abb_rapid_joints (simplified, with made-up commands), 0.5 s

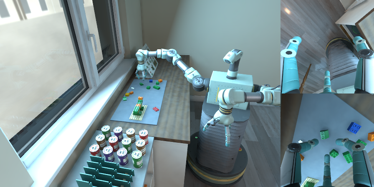R joints 51 134 -74 63 -96 109 -23, -48 -770 92, 0 0 -100, -19 98 0, 54, tips 0 -35 146, 30 17 146, -30 17 146. L joints 118 6 -99 72 -100 115 -64, 510 -15 129, 0 0 -100, 0 -100 0, 142, tips 0 82 147, 71 -41 147, -71 -41 147. Torso joints 121. Base. Camera 1325 -52 841, -75 -41 -51, -44 89 -7
T_ROB_R: MoveAbsJ [51.2,133.5,-74.1,62.7,-95.9,109.3,-23.4], v10, fine, tool0;
T_ROB_R: g_MoveTo 53.5;
T_ROB_R: Set_thumb [0.0,-35.1,146.3];
T_ROB_R: Set_index [30.2,16.9,146.2];
T_ROB_R: Set_middle [-30.1,17.0,146.1];
T_ROB_L: MoveAbsJ [118.0,6.0,-98.6,71.7,-100.0,115.0,-63.6], v10, fine, tool0;
T_ROB_L: g_MoveTo 142.1;
T_ROB_L: Set_thumb [0.0,82.0,146.6];
T_ROB_L: Set_index [71.1,-41.0,146.5];
T_ROB_L: Set_middle [-71.1,-41.1,146.5];
Set_torso [121.3];
Set_base [0.0,0.0,0.0];

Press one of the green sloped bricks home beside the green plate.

T_ROB_R: MoveAbsJ [51.8,129.3,-77.4,57.0,-94.6,106.7,-62.5], v60, fine, tool0;
T_ROB_R: g_MoveTo 53.4;
T_ROB_R: Set_index [30.5,17.0,146.1];
T_ROB_R: Set_middle [-30.4,17.0,146.1];
T_ROB_L: MoveAbsJ [118.1,6.0,-98.6,71.7,-100.0,115.1,-63.6], v10, fine, tool0;
Set_base [0.2,0.0,0.0];
